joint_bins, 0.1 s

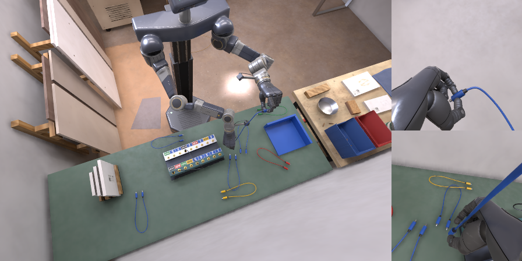R joints -15 69 -63 41 25 -69 89, 660 111 1010, 8 30 -95, 89 -45 -7, 14, tips 15 26 124, 15 67 125, 6 44 75, -10 40 66, -22 40 59. L joints 41 81 -51 96 28 -52 43, 660 183 1422, 81 -16 -57, -57 4 -82, 1, tips 19 -35 106, 19 -56 107, 6 -45 63, -10 -43 56, -22 -42 51. Torso joints 694. Base. Camera 875 -243 2131, -32 13 -94, 34 94 1

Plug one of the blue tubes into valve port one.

129 128 128 129 128 128 128 36 128 130 128 128 126 128 128 128 128 128 128 128 128 128 128 128 128 128 128 128 128 128 0 128 128 128 128 128 128 128 128 128 128 128 128 128 128 128 128 128 128 128
